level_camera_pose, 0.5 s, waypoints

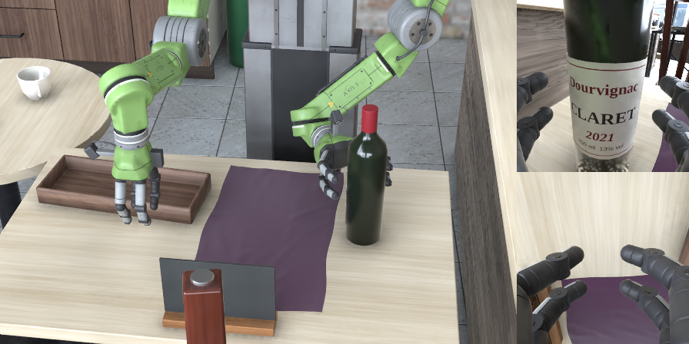R -240 936 1300, 0 100 0, 16 0 99, 32, tips 18 -24 146, 18 24 147, -18 24 147, -18 -24 147. L 181 950 1409, 35 0 -94, -94 0 -35, 99, tips 18 58 147, 18 -57 147, -18 -57 147, -18 58 147. Base. Camera 1069, -1 55 84, 100 2 0
R440734575500600500516500599032t500500500i500500500m500500500r500500500 L545737602535500406406500465099t500500500i500500500m500500500r500500500 B500500500

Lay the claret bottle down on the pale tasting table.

Ri500501500m500501500 L547738597534500406406500466085t500494500i500509500m500509500r500491500
